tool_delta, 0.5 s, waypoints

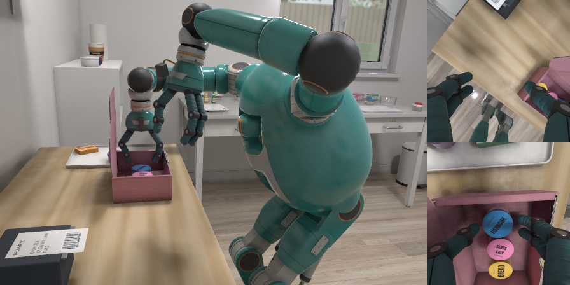R -207 341 1026, 0 100 0, 98 0 22, 61, tips 0 -39 145, 12 37 146, -12 40 147. L -80 182 729, -21 96 -16, -74 -5 67, 81, tips 0 50 146, 12 -49 147, -12 -49 147. Base. Camera 402, 1 27 96, 100 -4 0

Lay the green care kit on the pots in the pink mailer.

R555511449500500553502t500499500i500502500m500500500 L500500500500500500499t500501500i500499500m500499500 B500500500
